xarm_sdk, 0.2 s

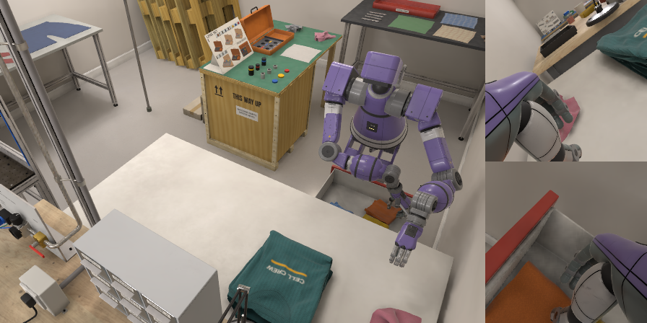R 241 237 725, 0 -20 -98, 0 98 -20, 34, tips 15 22 124, 21 71 125, 4 71 125, -12 72 122. L 658 313 922, 26 0 -97, -97 1 -26, 31, tips 15 -24 124, 21 -70 125, 4 -70 125, -13 -71 122. Base. Camera 1580 289 2067, -62 -42 -67, -55 83 -2
right.set_servo_cartesian([241.5, 237.3, 725.5, -168.4, -0.1, 179.8])
right.set_gripper_position(297)
right.move_thumb(14.8, 22.5, 124.3)
right.move_index(20.7, 71.1, 125.4)
right.move_middle(3.8, 71.0, 125.2)
right.move_ring(-12.5, 71.7, 121.6)
left.set_servo_cartesian([658.3, 312.7, 922.1, -165.2, 0.1, -90.3])
left.set_gripper_position(271)
left.move_thumb(15.1, -24.1, 124.0)
left.move_index(21.0, -69.6, 125.4)
left.move_middle(4.1, -69.7, 125.2)
left.move_ring(-12.6, -70.8, 121.6)
base.move(0.0, 0.0, 0.0)

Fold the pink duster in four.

right.set_servo_cartesian([243.9, 233.1, 763.2, -173.9, -0.1, 178.8])
right.set_gripper_position(304)
right.move_thumb(14.7, 22.6, 124.1)
right.move_index(20.6, 71.0, 125.4)
right.move_middle(3.8, 71.6, 125.2)
right.move_ring(-12.5, 72.8, 121.6)
left.set_servo_cartesian([658.4, 312.8, 921.9, -165.2, 0.1, -90.3])
left.move_thumb(15.2, -23.9, 124.0)
left.move_index(20.9, -69.4, 125.4)
left.move_middle(4.1, -69.0, 125.2)
left.move_ring(-12.5, -70.9, 121.6)
base.move(0.1, 0.0, 0.0)
